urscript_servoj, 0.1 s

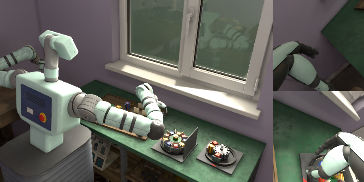R joints 38 73 -24 123 84 -124 131, 484 -370 890, 0 -1 -100, 71 -70 1, 21, tips 12 16 104, 13 62 106, 5 36 62. L joints -32 75 55 128 104 -83 43, 357 458 970, 0 0 -100, -100 0 0, 81, tips 13 10 103, 18 -89 104, 3 -90 105. Torso joints 190. Base. Camera -666 -1014 1782, 71 50 -49, 58 -81 1
servoj([0.6548, 1.2697, -0.4203, 2.1410, 1.4649, -2.1694, 2.2927]) # right
rq_move(190) # right
set_thumb([0.012, 0.016, 0.104]) # right
set_index([0.013, 0.062, 0.106]) # right
set_middle([0.005, 0.036, 0.062]) # right
servoj([-0.5655, 1.3040, 0.9638, 2.2376, 1.8181, -1.4463, 0.7574]) # left
rq_move(0) # left
set_thumb([0.013, 0.010, 0.103]) # left
set_index([0.018, -0.089, 0.104]) # left
set_middle([0.003, -0.090, 0.105]) # left
set_torso([0.190])
set_base([0.000, 0.000, 0.0000])

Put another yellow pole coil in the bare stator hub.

servoj([0.7643, 1.1767, -0.5189, 2.1804, 1.4862, -2.2420, 2.3207]) # right
rq_move(188) # right
servoj([-0.5654, 1.3030, 0.9638, 2.2374, 1.8185, -1.4458, 0.7561]) # left
